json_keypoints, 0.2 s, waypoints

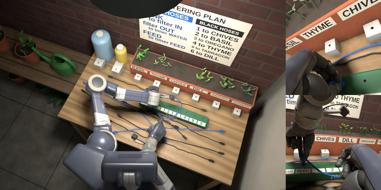R 385 144 962, 48 47 -74, 88 -22 42, 26, tips 16 19 107, 16 75 108, 6 43 75, -10 40 66, -21 39 60. L 522 244 922, -8 -3 -100, -81 -58 9, 0, tips 16 -40 124, 24 -53 125, 6 -45 123, -10 -42 58, -22 -41 53. Base. Camera -24 -114 2372, 33 27 -91, 61 -79 -2
{"right": {"points": [327.4, 87.8, 1051.6, 364.6, 148.8, 952.5, 404.8, 138.5, 971.9], "thumb": [16.4, 18.6, 106.6], "index": [16.5, 75.3, 107.8], "middle": [6.4, 43.4, 74.7], "ring": [-9.7, 40.4, 65.7], "little": [-21.0, 38.6, 59.6]}, "left": {"points": [531.7, 248.1, 1041.8, 513.8, 238.4, 923.2, 530.0, 250.1, 921.5], "thumb": [16.1, -39.6, 123.9], "index": [23.6, -53.1, 124.7], "middle": [6.0, -44.5, 123.3], "ring": [-9.8, -42.5, 57.8], "little": [-21.9, -41.2, 52.6]}, "base": [0.0, 0.0, 0.000]}

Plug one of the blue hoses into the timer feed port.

{"right": {"points": [326.8, 87.9, 1051.8, 363.9, 149.0, 952.7, 404.5, 138.7, 972.3], "thumb": [15.9, 18.4, 106.6], "index": [16.5, 75.4, 107.8], "middle": [6.4, 43.3, 74.6], "ring": [-9.8, 40.4, 65.8], "little": [-20.8, 38.7, 59.6]}, "left": {"points": [531.8, 248.2, 1045.4, 514.2, 238.7, 926.7, 530.3, 250.3, 925.1], "thumb": [15.8, -45.6, 122.0], "index": [22.5, -51.0, 123.8], "middle": [5.6, -45.9, 124.2], "ring": [-9.9, -42.6, 57.6], "little": [-21.6, -41.3, 52.5]}, "base": [0.1, 0.0, 0.000]}
